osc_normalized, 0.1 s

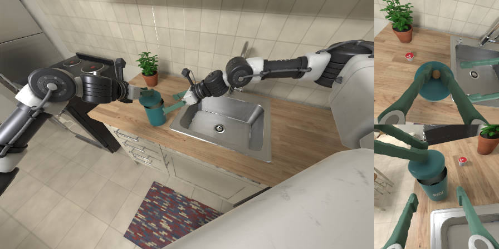R 651 -141 149, 53 60 -60, 74 -68 -3, 97. L 710 -49 204, 59 -57 -58, -70 -72 0, 19. Camera 178 -30 560, 59 -24 -77, -38 -92 0

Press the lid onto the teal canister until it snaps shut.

[-0.003, -0.007, -0.054, 0.040, -0.053, 0.042, -1.00, -0.002, -0.018, -0.018, 0.000, 0.000, 0.000, 0.99]
